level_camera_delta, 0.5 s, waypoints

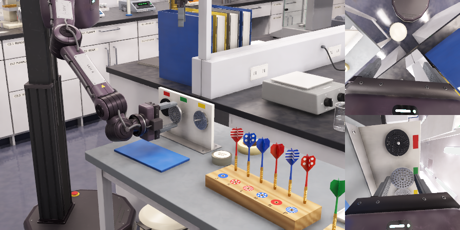R -6 539 1501, 76 1 65, 0 -100 1, 61. L 32 309 1936, 0 100 0, 8 0 100, 110. Camera 640, 0 34 94, 100 1 0

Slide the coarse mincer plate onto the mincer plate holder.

R509501507500500500490 L500500500500500500500
